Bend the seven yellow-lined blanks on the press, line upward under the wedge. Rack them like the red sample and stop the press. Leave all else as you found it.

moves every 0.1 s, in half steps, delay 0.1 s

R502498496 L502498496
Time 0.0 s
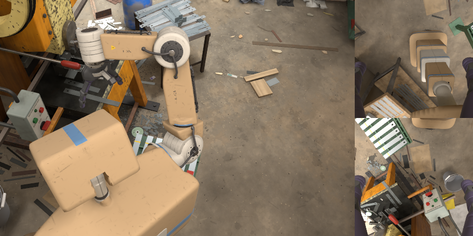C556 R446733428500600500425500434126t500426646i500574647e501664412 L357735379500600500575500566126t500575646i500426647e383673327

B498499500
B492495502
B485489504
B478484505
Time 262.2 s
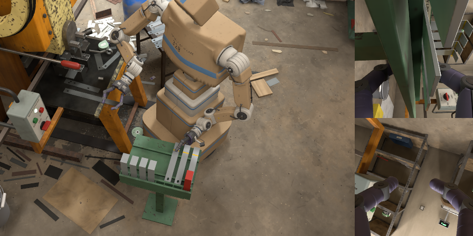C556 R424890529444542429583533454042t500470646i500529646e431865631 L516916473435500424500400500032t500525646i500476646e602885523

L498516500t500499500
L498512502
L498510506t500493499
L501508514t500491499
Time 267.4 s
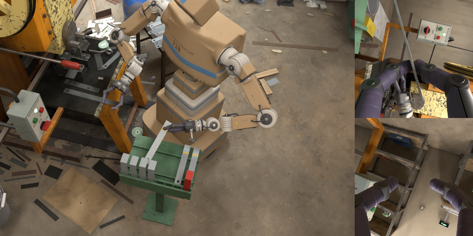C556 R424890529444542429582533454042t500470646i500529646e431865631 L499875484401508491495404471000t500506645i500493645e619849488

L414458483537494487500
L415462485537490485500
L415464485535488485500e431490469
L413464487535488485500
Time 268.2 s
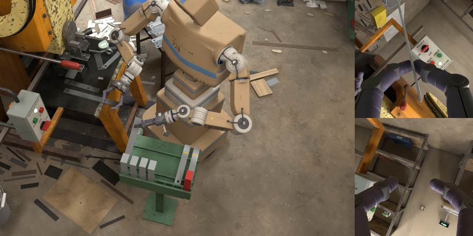C556 R424890529443542429582533454042t500470646i500529646e431865631 L464859477406532488486434426000t500506645i500493645e585847476

L426472498535486489500
L432478503535484491500
L437480511536482493500
L441486519536482495500
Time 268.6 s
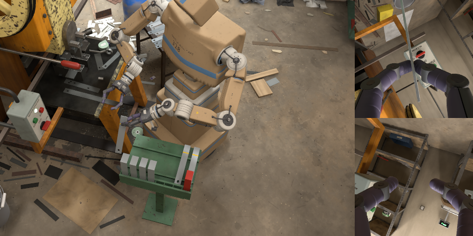C556 R424890529443542429582533454042t500470646i500529646e431865631 L450854478410542489491457410000t500506645i500493645e564841476

L448494522534482497500
L454500528532480499500
L457502534532478501500
L461504537532476501500
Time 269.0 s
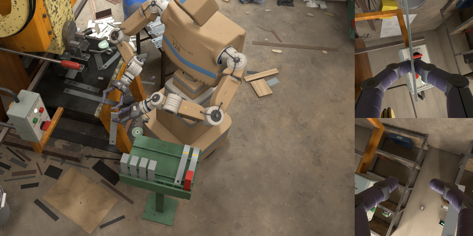C556 R424890529443542429582533454042t500470646i500529646e431865631 L441852482412546488501477403000t500505645i500493645e550838481

L465508537532476503500
L465510539532476503500
L463510541532476503500
L465508541530478504500
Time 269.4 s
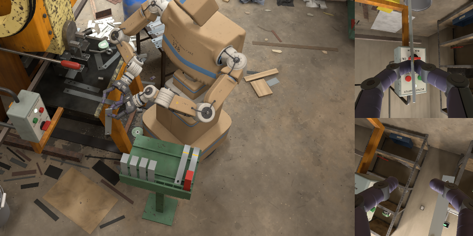C556 R424890529443542429582533454042t500470646i500529646e431865631 L433854491414549484521504402000t500505644i500493645e541841487

L465508541531476506500
L465510539530476504500
L463510541532478503500
L465508539530478504500
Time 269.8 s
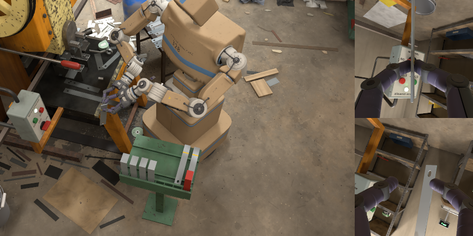C556 R424890529443542429582533454042t500470646i500529646e431865631 L426855499416551480537526411000t500505644i500493645e533843496

L469508537528478504500
L472508530522482504500
L478506524518486503500
L483506517512492501500
